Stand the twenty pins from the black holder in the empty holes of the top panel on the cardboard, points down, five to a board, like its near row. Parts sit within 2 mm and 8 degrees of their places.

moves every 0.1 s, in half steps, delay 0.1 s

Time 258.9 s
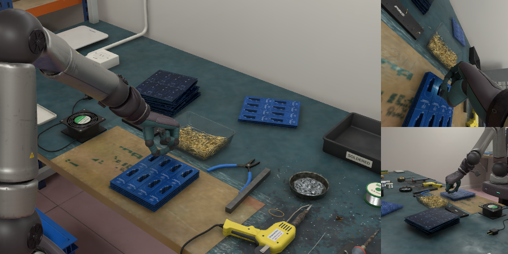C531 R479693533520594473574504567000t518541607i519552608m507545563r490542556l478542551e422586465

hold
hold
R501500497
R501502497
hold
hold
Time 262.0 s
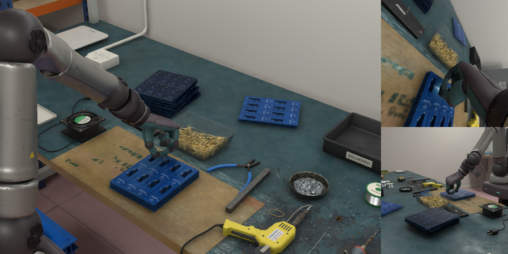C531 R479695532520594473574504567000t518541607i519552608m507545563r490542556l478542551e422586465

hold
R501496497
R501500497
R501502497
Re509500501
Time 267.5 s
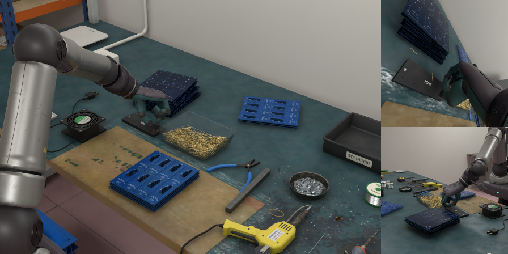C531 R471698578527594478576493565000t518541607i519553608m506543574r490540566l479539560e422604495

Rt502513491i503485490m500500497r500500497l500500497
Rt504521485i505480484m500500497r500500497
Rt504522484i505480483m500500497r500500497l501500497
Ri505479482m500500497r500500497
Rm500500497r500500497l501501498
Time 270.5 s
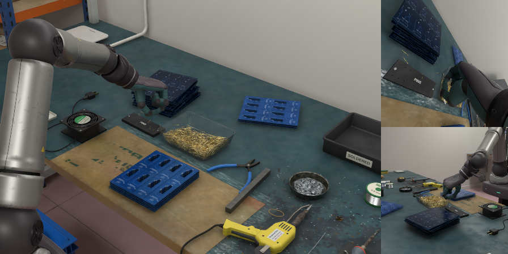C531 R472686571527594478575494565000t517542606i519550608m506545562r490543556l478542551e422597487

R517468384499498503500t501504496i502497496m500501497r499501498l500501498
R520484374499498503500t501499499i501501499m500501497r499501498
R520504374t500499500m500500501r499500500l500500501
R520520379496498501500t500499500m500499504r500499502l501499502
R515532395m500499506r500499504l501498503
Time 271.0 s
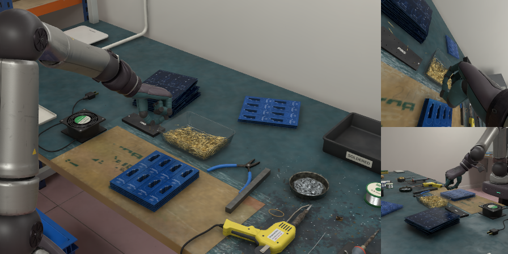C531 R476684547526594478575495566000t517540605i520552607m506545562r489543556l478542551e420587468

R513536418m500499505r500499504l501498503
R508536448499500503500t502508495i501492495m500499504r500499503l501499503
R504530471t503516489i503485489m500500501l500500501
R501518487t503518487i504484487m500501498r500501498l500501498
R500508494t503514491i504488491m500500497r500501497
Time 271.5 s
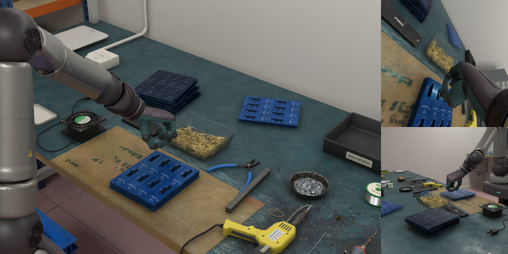C531 R478692536525594477574497567000t517541604i519551606m506545566r490542558l478541553e420585465

Rt502509495i503493495m500500497
Rt501504498i502497498m500500497r500501498l500501498
Rt500499501i501502501r500501498l500501498
Rt500498501m500501499l500501499
Rt500498500m500500502r500499501l501499502
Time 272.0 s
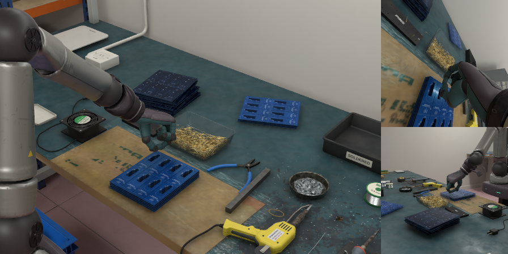C531 R478692536525594477574497567000t517540605i521553607m507545562r490543556l478542550e420586465

Rt501503498i500497498m500499504r500498503l501499503
Rt502512492i502489492m500499504r500499503l501499503
Rt504519487i504483486m500500501r500500501l501500501
Rt503515490i504487490m500500497r500501497l500501498
R499498498t502510494i503491494r500501497
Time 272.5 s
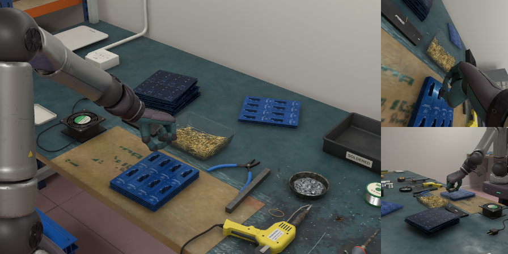C531 R478692536525594477574497567000t517541604i519551606m507544565r490542558l478541553e420586465

R490496506t501505497i502495497m500500497
R478494515t501500500i501499500m500501497r500501498l500501498
R460492528t500498501i500502501m500501498
R444494539t500498501i499502501m500501502r500500501l501499501
R427500550m500500504r500499503l501498503e492510524
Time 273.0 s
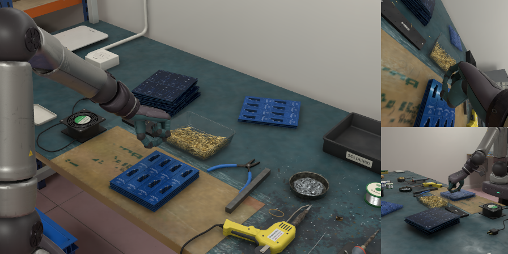C531 R472691540525594477574497567000t517540604i520553607m507545561r490543555l478542550e418586466

R419508557t501508495i501492495m500499505r500498504l501498504
R423520551t503516490i503484489
R439528541t503519486i503482486m499500500r499500500l500501500
R461530526t503515490i502487490m500500497r500501497l500501498
R479528512t503511494i503491494
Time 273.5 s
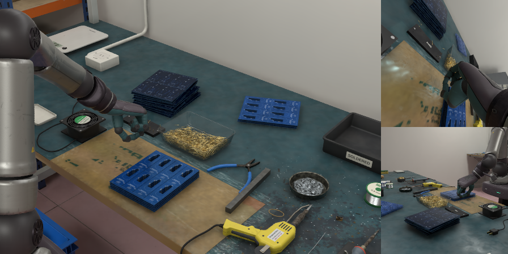C531 R457695551525594477574497567000t516541604i519551606m506544565r490542558l478541553e416590474

R493518503t502506497i502495497m500500497l500501498
Rt501501499i501499499m500501497r500501498l500501498
Rt501498501i500502501m500501498
Rm500500502r499500501l501499501
Rm500499504r500499503l501499503
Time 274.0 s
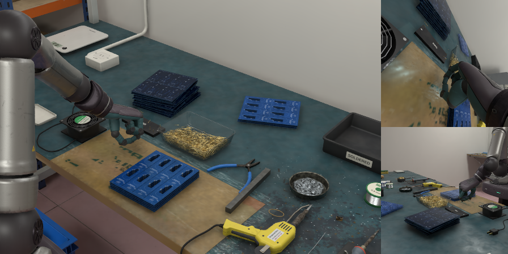C531 R456698551525594477574497567000t517540605i520553607m506545562r490543555l478542550e416590476

Rt501503498i501497498m500499505r500499504l501499504
Rt502511492i503489492
Rt503518486i504483486m500500501r500500501l500500501
Rt503514490i504487490m500500497r500501497l500501498
Rt502511493i503490493m500500498r500500498l500500498
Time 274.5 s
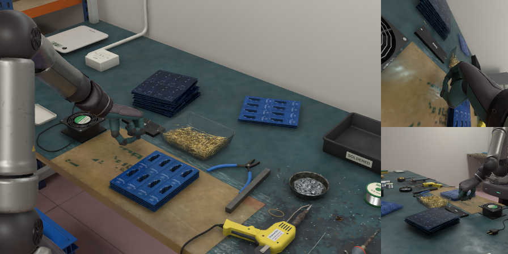C531 R456698551525594477574497567000t517541603i519551606m506544565r490542558l478541553e416590476

Rt502506496i503495496m500500501r500499500l501499500
Rt500495500i500506501m500498504r500499502l500500503
Rt499487503i498514503m500500509r500499507l500499504
Rt499487503i495515504m500499507r500499504
Rt500492502i498508502m500501505l500499502
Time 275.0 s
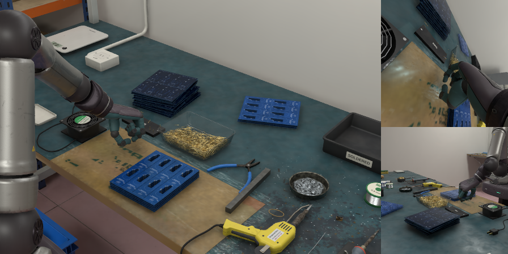C531 R456698551525594477574497567007t517531605i520563608m506543572r490541563l478540556e416590476

Rt500499500i499501500m500501502r500500502l500500502
Rt500501500
Rt500502500i499498499l500500502
Rr500500502
Ri500498500l501500501
Rt500501500l501499501
hold
Rt500501501
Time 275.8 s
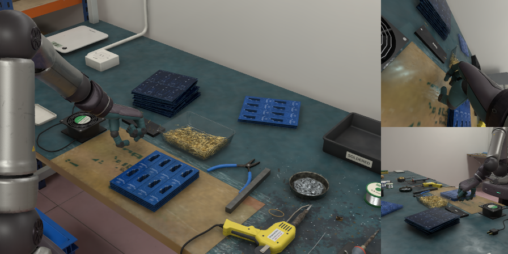C531 R456698551525594477574497567006t517532607i518562608m506544574r490541566l479539560e416590476

hold
Ri499499500
R500498500
R504492509
R510484522502500499500
R519472538
R527466554501502497500
R537464574503502497500
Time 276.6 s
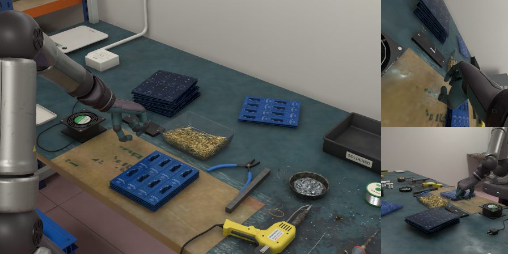C531 R459694557525594477575496567005t517532607i518562608m506544574r490541566l479539560e417592478

R543470584503504497500
R538496577
R530522557503502497500
R517536532
R508532514
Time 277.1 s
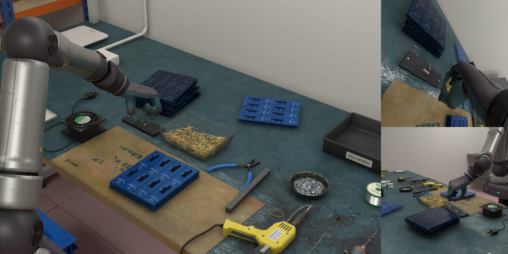C531 R466694572527594478576494565005t517532607i518562608m506544574r490541566l479539560e420599489

R501524504
R499518498
R499512498
hold
R501500497
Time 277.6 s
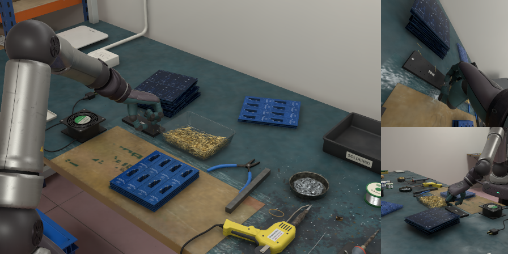C531 R466698573527594478576493565005t517532607i518562608m506544574r490541566l479539560e420601492

R501498497500502500500
hold
hold
hold
Rt501504500i501495500
hold
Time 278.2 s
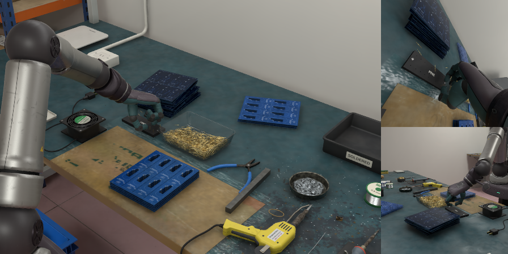C531 R467698573527594478576493564004t517533607i518561608m506544574r490541566l479539560e420601492

Ri501494500
Rt500502500i501494500
Ri501495500
Rt500497499i500499499
Rt500503497i500496497m500500499r500500499l500500499
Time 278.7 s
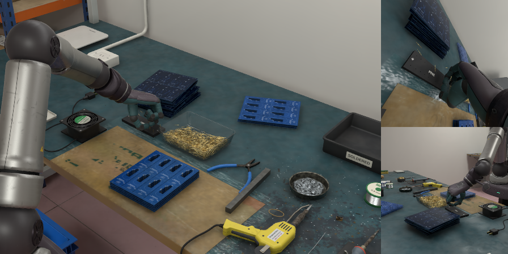C531 R467698573527594478576493564000t518536607i520552608m506544574r490541566l479539560e420601492

Rt501509495i501491494m500500497r500500497l500500498
Rt502514493i503487492l501500497
Ri502490494m500500497r500500497l501501497
Rt501507497i500494497m500500497r500500497
Rt500502499i500499499m500500497l500500498
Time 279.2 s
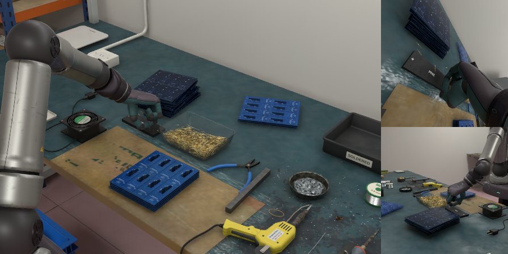C531 R467698573527594478576493564000t517539605i520549606m507544570r490540562l479540556e420601492

Rt500501500i500501500m500500497r500500497l500500498
Rt500500499m500500497l500500498
Rt500499500i500501500m500500499
Rt500497501i499505501m500500502r500500502l500500502
Rt500495501i499509501l500500503
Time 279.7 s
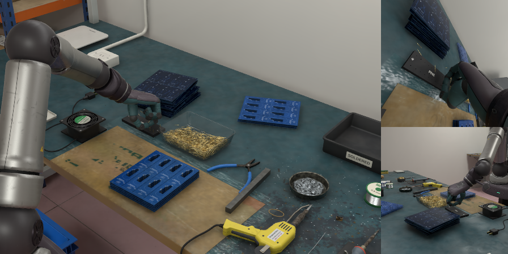C531 R467698573527594478576493564000t517538605i519552607m507544567r491540560l479540554e420601492

Rt500495501i498510501m500498505r499500506l500499503
Rl500500502
Rm500499503l500500502
Rm500501502
Rr500500501l500500502
R499496496
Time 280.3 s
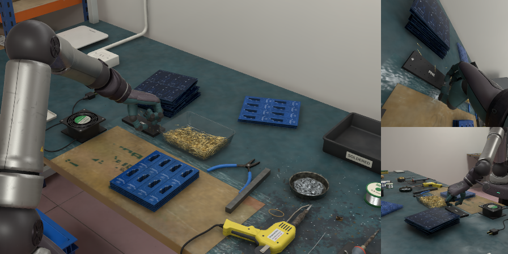C531 R467698573527594478576493564005t517533606i518562608m507543573r490540566l478539559e420601492

R498492494i500499500m500501501
R496490495
hold
R499494496
hold
hold
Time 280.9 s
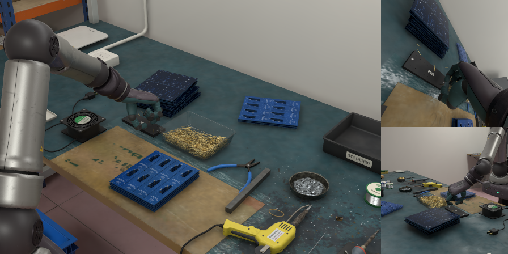C531 R466697573527594478576493564005t517532606i518562608m507544574r490540566l478539559e419600491

hold
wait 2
R504504499
R506508498
R506508498
hold
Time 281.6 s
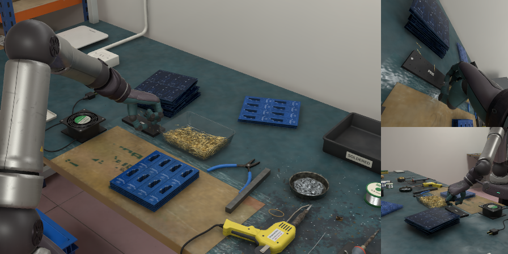C531 R467698572527594478576493564005t517532606i518562608m507544574r490540566l478539559e419601491

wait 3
Rt500505500i500495500
hold
hold
Ri500495500
Ri500495500
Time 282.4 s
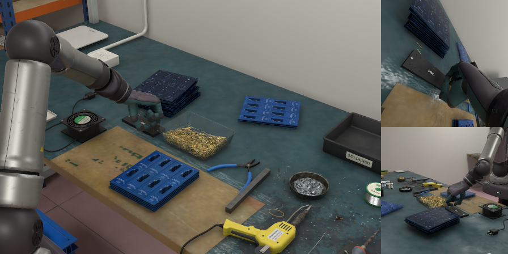C531 R467699572527594478576493564000t517537606i518557608m507544574r490540566l478539559e420601491

Rt500496500i501495499
Rt501502498i501497497m499500499r500500499
Rt502509495i502492494m500500497r500500497l501500498
Rt502515492i502489492
Rt500498502i499503502m500500501r500500501l501500501
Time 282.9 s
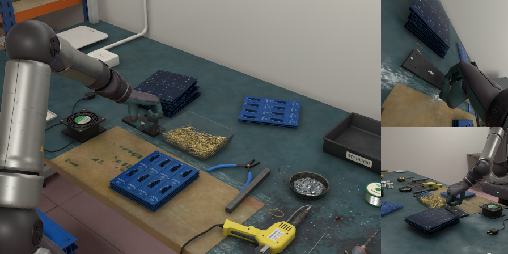C531 R467698572527594478576493564000t518539605i521551606m507544572r490540564l479539558e420601491

Rt500503499i499497499m500500501r500500501l500500501
Rt501509495i501492495m500500498r500501498l500500498
Rt502514491i503487491r500500497
Ri503487492m500500497r500500497
R499496498t502514492m500500497r500500497l501501498
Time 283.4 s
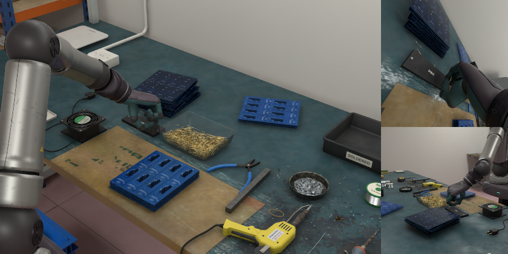C531 R467698572527594478576493564000t518540605i519551607m507544570r490540563l478540556e420601491

R499492498m500500497l501501498
R499492498m500500497r500500497l501501498
Rt502514491i503487491m500500497r500501497l500500498
hold
Rm500500497r500501498l500500498
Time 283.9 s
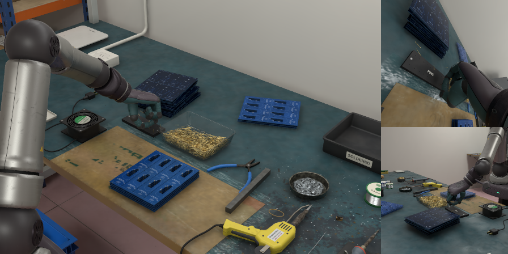C531 R467698572527594478576493564000t518540606i519550608m507544566r490541559l479541553e420601491

hold
hold
Ri503487490m500501499r500501499l500501499
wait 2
R501500497
R501504497
hold
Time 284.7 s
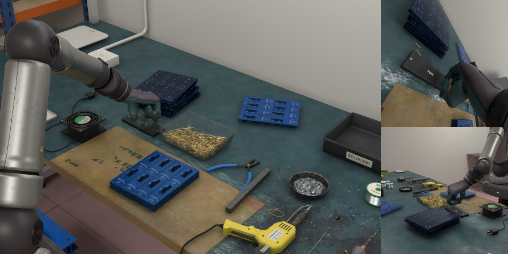C531 R467698573527594478576493564000t518540606i519550608m507545563r490542556l478542551e420601491

hold
R499500498
hold
hold
Rt501507496i502493496
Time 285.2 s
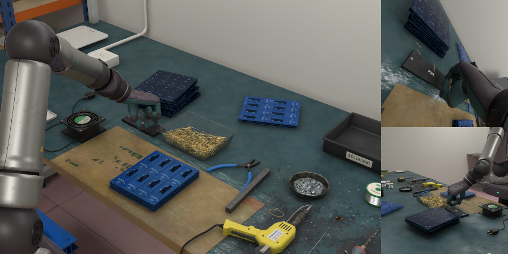C531 R467698573527594478576493564000t518540606i519550607m507545563r490542556l478542551e419601491

Rt501500500i500499500
Rt500498500i500502500
Rt500495500i500504500
Rt500491501i499511500m500500502r500499502l500499501
Rt500495500m500499507r500499504l500499504
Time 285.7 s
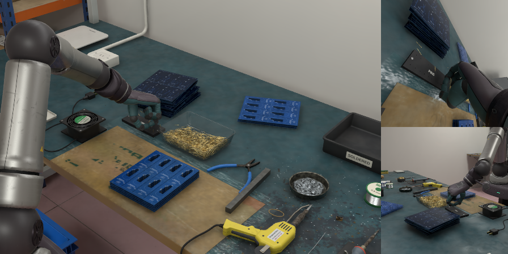C531 R467699573527594478576493564000t518535606i519555607m507545563r490542557l478541551e419601492

Ri499506500m500499509l500499503
Rr500499506l501499505
Rm499500505l500500503
Rr500499505l500500503
R500498500r500500502l500500502
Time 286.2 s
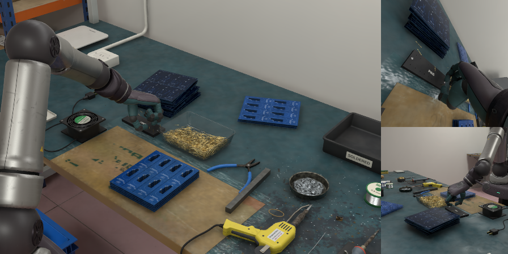C531 R467698573527594478576493564005t518533606i518561608m506543574r490540565l478540558e419601492

R498498501m500500501l501499502
R496498501r500500501
hold
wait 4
Rt499505500i500495500
hold
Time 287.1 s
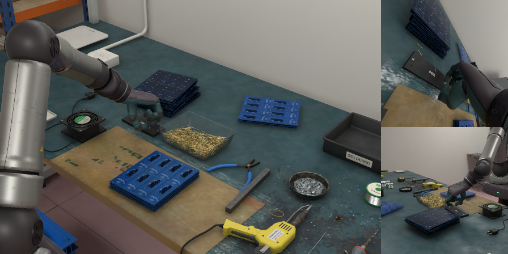C531 R466698573527594478576493564004t518533606i518561608m506543574r490540566l479539559e419601492

Rt500504500i501495500
Ri500495500
Ri500495500
Rt500501500i501495500
Rt500502500
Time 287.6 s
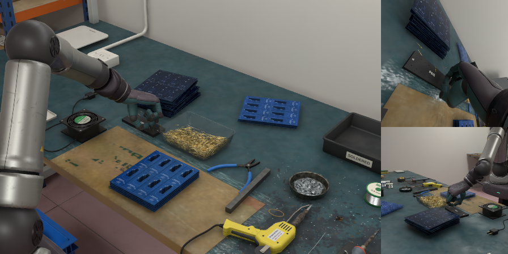C531 R466698573527594478576493564000t518538606i519553608m506543574r490540566l479539559e419601492

Rt500504500
Rt500504500
Rt500499500i500499499
Rt501503498i501495497m500500499r500500499
Rt501509494i502489493m500500497r500500497l500500498
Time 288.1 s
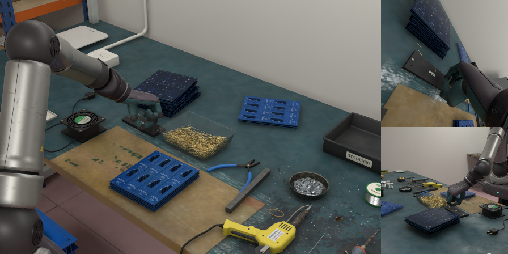C531 R466698573527594478576493564000t518540607i520551608m506543574r490540566l479539559e419601492

Rt502515491i503486490
Rt502516490i503486489m500500497r500500497l501500497
Ri503485489m500500497r500500497
R501494497m500500497l501501498
R501492497m500500497r500500497l500500498
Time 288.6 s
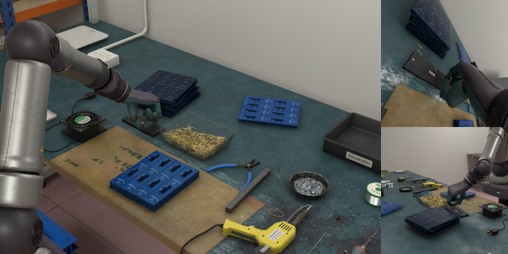C531 R466698573527594478576493564000t517540607i519551608m506544569r491540562l479539556e419601492

hold
R499494498m500500497r500500497l500500498
hold
Rm500500497r499501498l500501498
hold
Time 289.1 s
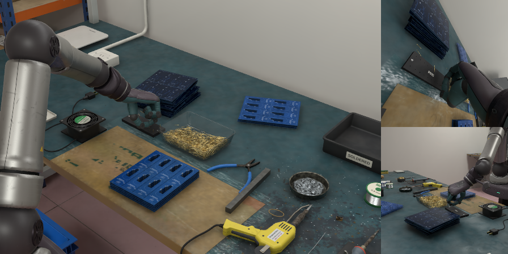C531 R466697573527594478576493564000t517540607i520551608m506544565r491540558l479540553e419601491

hold
R501496497m500501499r500501499l500501499
R501494497
R501492497
R499490498m500501499r500501499l500501499
R499488498
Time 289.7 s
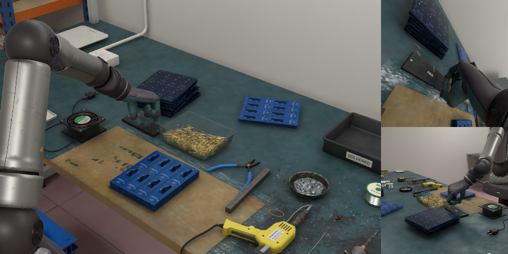C531 R466697573527594478576493565000t517540607i520551608m506545563r490541557l478541551e419600491

R499486498
R501480497
R502474493
R505462481501498502500
R509452467
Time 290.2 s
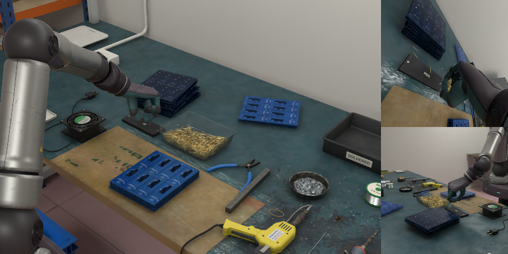C531 R467692572527594478576493565000t517540607i520551608m506545562r490542556l478542551e420598488

R518448442499498503500
R524454418
R531470398496498501500
R532484389
R532502389499498503500
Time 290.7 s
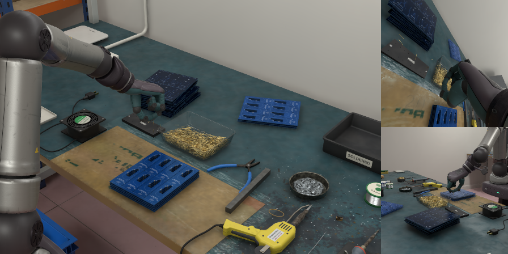C531 R472684555526594478575495566000t517540607i520551608m506545562r490542556l478542551e420589473

R532514393499498503500
R527526408
R521534427498498501500
R512534454
R507528474
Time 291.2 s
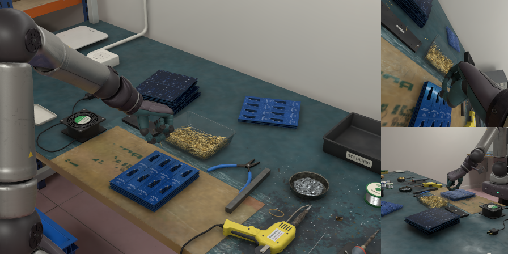C531 R477689537526594477574496567000t517540607i520551608m506545562r490542556l478542551e420585464

R502516489
R502508495
hold
hold
R499498498
